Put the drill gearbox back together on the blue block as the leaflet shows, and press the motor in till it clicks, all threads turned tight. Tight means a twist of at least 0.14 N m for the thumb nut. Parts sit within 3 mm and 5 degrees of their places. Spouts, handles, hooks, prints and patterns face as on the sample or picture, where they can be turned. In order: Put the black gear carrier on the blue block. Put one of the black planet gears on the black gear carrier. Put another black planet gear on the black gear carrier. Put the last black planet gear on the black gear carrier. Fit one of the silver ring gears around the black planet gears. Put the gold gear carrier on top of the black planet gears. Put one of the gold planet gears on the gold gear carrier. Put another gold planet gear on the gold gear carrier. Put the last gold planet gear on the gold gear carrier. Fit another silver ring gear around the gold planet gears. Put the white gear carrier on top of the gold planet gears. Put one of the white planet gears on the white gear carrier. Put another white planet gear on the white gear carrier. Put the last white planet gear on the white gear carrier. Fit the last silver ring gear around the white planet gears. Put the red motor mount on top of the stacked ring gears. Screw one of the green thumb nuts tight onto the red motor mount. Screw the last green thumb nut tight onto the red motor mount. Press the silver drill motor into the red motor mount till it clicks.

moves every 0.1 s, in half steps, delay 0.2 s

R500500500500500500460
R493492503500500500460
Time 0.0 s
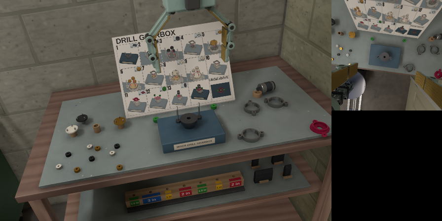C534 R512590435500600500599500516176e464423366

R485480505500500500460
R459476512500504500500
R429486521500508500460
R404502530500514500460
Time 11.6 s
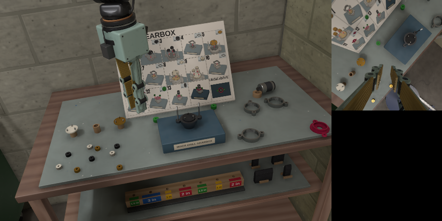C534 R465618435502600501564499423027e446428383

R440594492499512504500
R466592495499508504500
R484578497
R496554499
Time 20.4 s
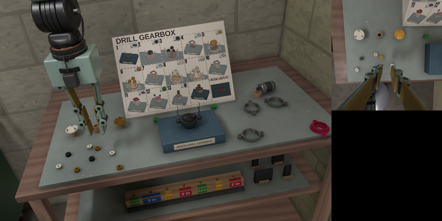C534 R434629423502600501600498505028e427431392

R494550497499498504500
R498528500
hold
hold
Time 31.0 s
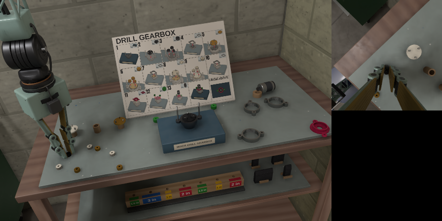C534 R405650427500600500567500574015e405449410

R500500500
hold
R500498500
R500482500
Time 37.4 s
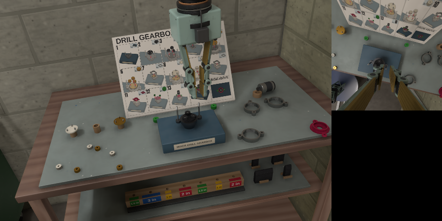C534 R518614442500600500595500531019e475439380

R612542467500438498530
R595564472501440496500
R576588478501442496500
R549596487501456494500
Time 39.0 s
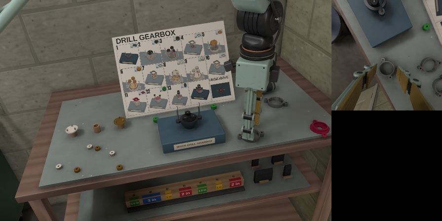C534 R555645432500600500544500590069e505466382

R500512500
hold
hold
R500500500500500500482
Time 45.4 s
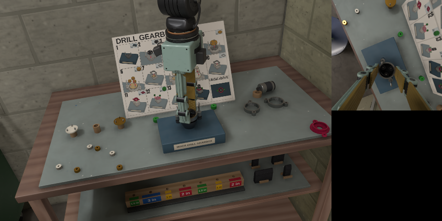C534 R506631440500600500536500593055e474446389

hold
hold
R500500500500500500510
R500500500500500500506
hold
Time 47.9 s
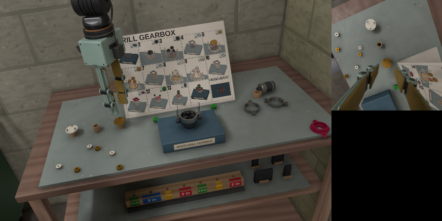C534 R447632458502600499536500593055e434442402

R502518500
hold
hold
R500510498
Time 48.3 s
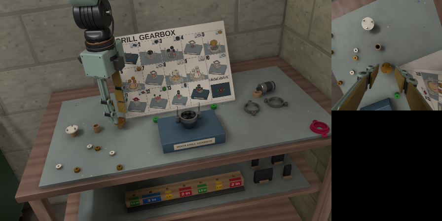C534 R445639459500600500536500593055e434449408

R500520498
R500524500
R500518500
R500510500
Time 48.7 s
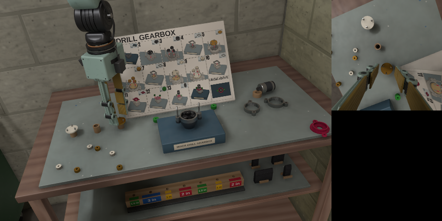C534 R445642458500600500536500593055e435450409

hold
R500500500
R500500500500498500482
hold
hold
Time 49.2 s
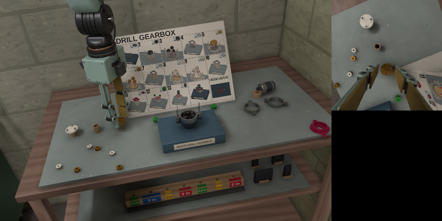C534 R445643458500600500536500593055e435452410

hold
hold
hold
R500500500500500500492
hold
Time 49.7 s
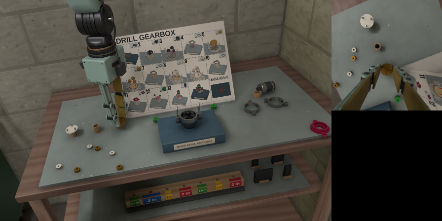C534 R445644458500600500535500594041e435452410

hold
R500482500
R504458501
R515426495
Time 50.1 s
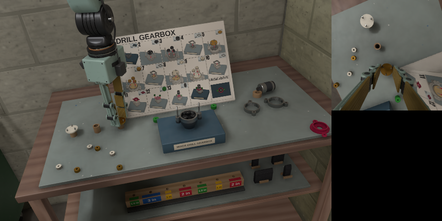C534 R445644458500600500535500594041e435452410

R534410490
R563410480
R591426473
R612448469
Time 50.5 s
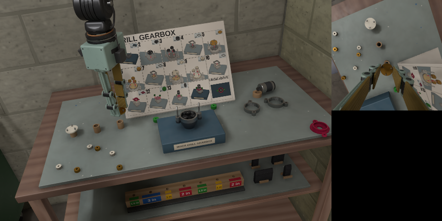C534 R449630457500600501535499594041e435442401

R621462466
R623472463
R624476461
R623480463
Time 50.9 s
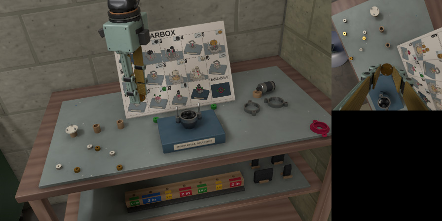C534 R471617451499600501535500594041e448434389

R617488466
R598504470
R571524479
R537548489
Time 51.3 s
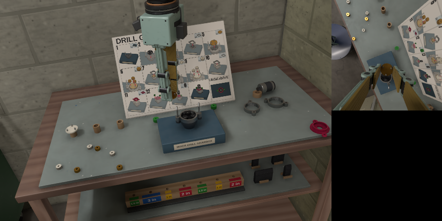C534 R497612443498600500535500594041e463433381

R513564496
R502556500
R498538500
R498516500
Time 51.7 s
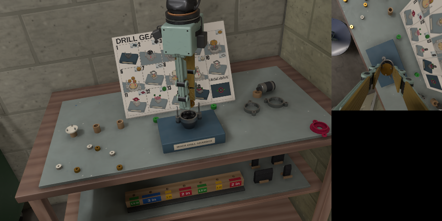C534 R507621440499600500535501594041e471440384

hold
hold
hold
hold
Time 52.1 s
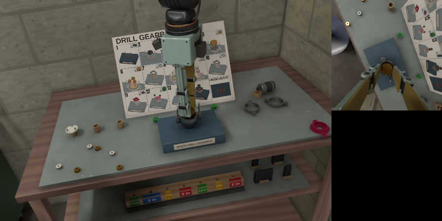C534 R507626440500600500535500594041e472442386

R500502500
R500506500
R500508500
R500508500
R500506500
R500506500
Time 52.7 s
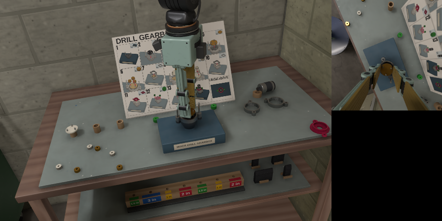C534 R507627440500600500535500594041e473443387

R500506500
R500506500
R500504500
hold
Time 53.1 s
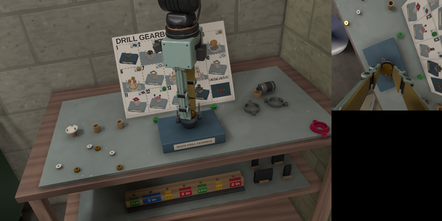C534 R507629440500600500535500594041e473444387

hold
R500500500502500500510
R500500500500500500506
R500500500500500500500
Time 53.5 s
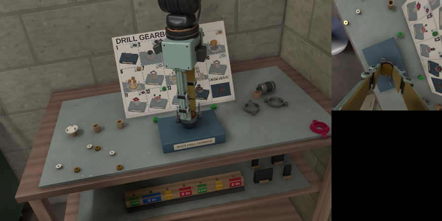C534 R507629440500600500535500594041e473444388

hold
R500496500
R500482500
R500466500
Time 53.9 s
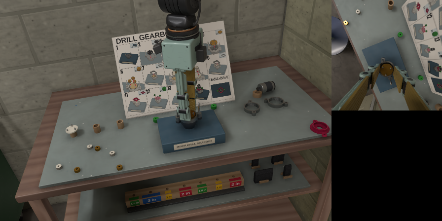C534 R507629440500600500535500594047e473444388

R498446500
R494440497
R476448487
R454468473500498502480
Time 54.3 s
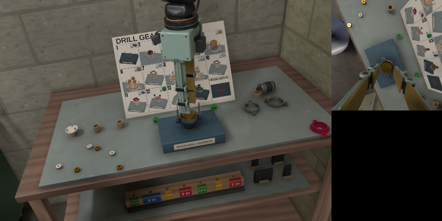C534 R506621440500600501535499594047e471440384

R428490460500496502500
R410506448498492500500
R399516444498490500500
R395520441498492502500
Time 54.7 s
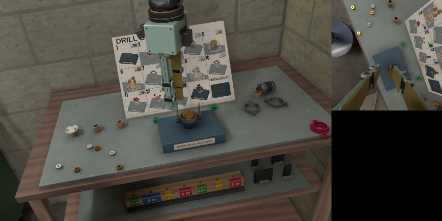C534 R495615433500600501533499594036e464432378

R397522441497492504500
R397526441497490504500
R399532442497490504500
R403542444497492504500
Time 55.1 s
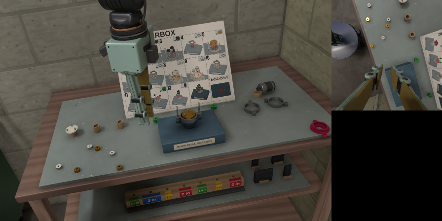C534 R473619421501600501527499596027e453427378

R415562453497492504500
R432578460497492504500
R458582474498494502500
R480574488
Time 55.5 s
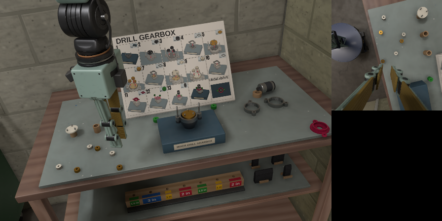C534 R453630410501600501520499598027e445429384

R495552495
R500532500
R498512500
hold
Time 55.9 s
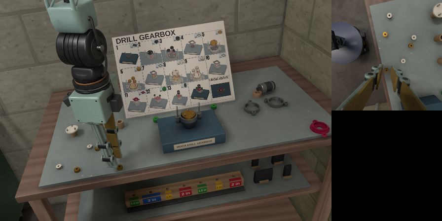C534 R449644407500600500519500598027e446441397

R500500500
hold
hold
R500512500
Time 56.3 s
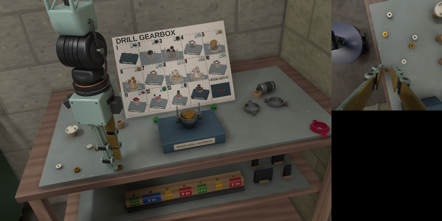C534 R449645407500600500519500598027e446443399

R500522500
R500524502
R500516500
R500510500
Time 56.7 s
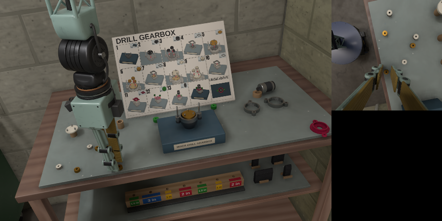C534 R449648407500600500519500598027e447445401

R500506500
hold
hold
hold
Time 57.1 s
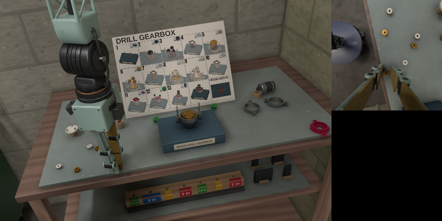C534 R449650407500600500519500598027e447448403

R500500500500500500482
hold
hold
hold
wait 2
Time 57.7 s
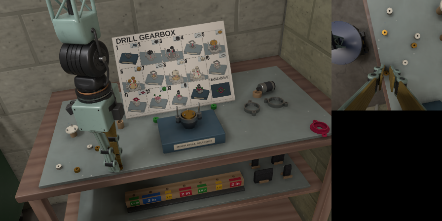C534 R449650407500600500519500598015e447448403

R500500500500500500493
hold
hold
R500482500
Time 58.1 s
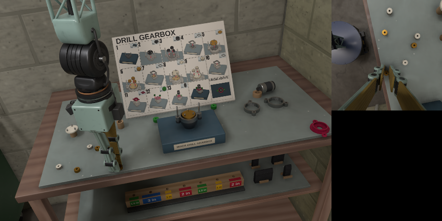C534 R449650407500600500519500598014e447448403

R502460500
R509432504500498500500
R520416512
R542410524498494502500
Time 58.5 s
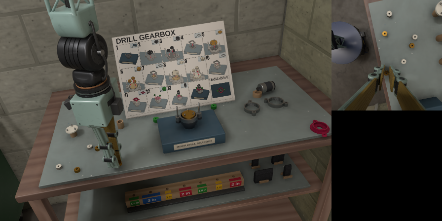C534 R449644407500600500518500598014e446444400

R564414537498492502500
R586432551500492502500
R597448558500492498500
R606464561500492498500
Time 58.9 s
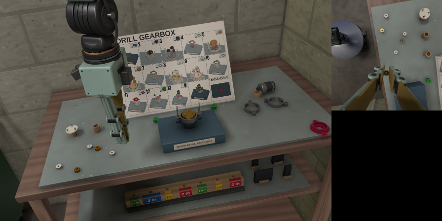C534 R457628412499600500514500599014e447429384

R606470561501492496500
R608474562501492496500
R606478561501492496500
R593492555503494496500
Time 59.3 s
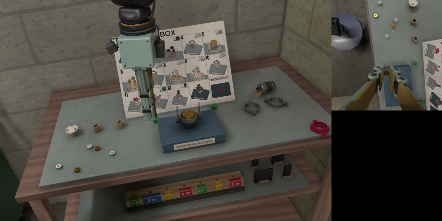C534 R481617426498600499507501600014e456428378

R575510545
R548532528503498494500
R522548512
R505548505
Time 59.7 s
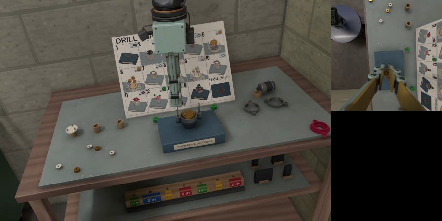C534 R499616437498600499504501600014e465434380

R502536502
R500518500
hold
hold
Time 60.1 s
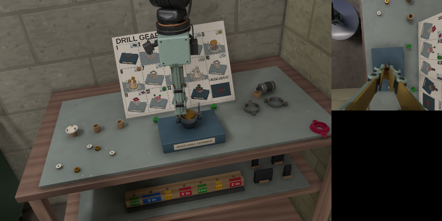C534 R501625438500600499503501600014e469440385

hold
hold
R500504500
R500506500
R500508500
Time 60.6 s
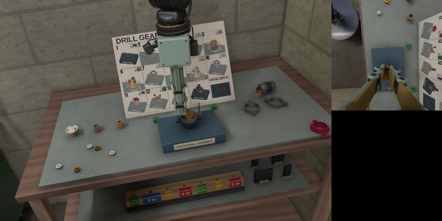C534 R501625438500600500503500600014e469440385

R500508500
R500508500
R498508500
R498506500
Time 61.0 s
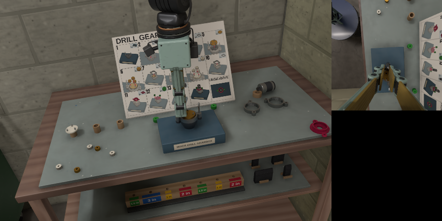C534 R501627438500600500503500600014e470441386

R500506500
R500504500
hold
hold
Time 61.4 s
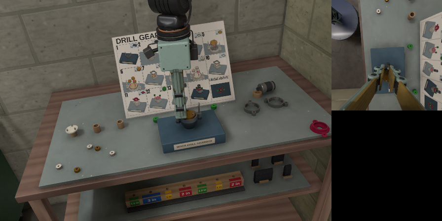C534 R501628438500600500503500600014e470442387

R500502500500500500510
R500502500500500500504
hold
hold
hold
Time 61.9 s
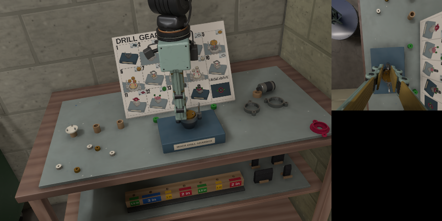C534 R501629438500600500503500600024e470442387

hold
R500490500
R500474500
R498456500
R494442499
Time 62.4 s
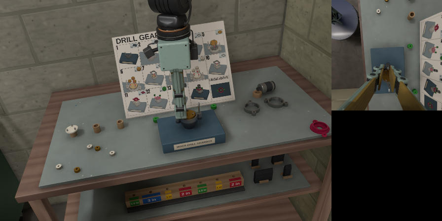C534 R501627438500600500503500600019e470442387

R479444492500504500500
R450458482500510502500
R421480475500522502509
R400498468498538500500
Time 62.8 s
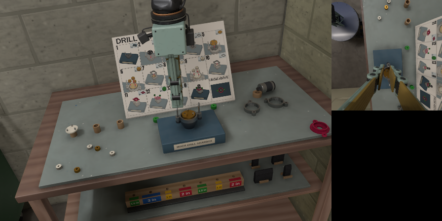C534 R498616436500600500506500600019e465434381

R385510461498552500500
R381516461500558502500
R381518461499560504500
R383520461499562504500
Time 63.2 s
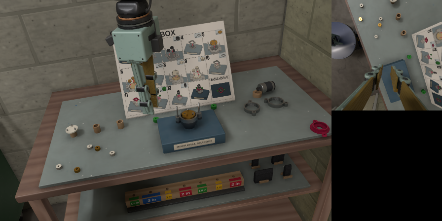C534 R476616429502600501536499593028e453427379

R381520461497562504500
R383520461497560504500
R385522461499560504500
R385526461499560506500
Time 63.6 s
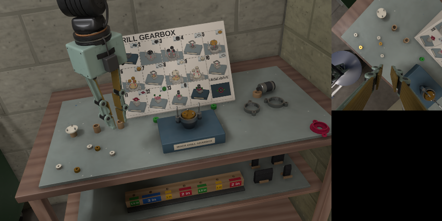C534 R450620421502600501573498568028e439425381

R391540463499558506500
R405564467499554504500
R427578476497542504500
R458580486497528504500
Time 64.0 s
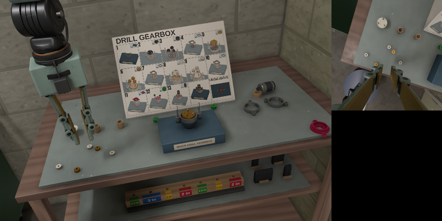C534 R429625414501600501594499535028e424426387

R483568495498514502500
R496546501
R499524504
hold
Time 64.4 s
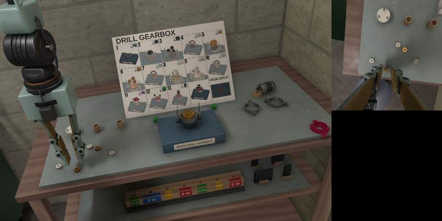C534 R418642409500600500599500514028e417439402

hold
hold
R500502500
hold
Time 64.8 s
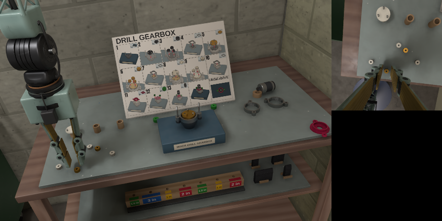C534 R418645410500600500599500514028e418442405

hold
R500512500502500500500
R500522500
R500524500
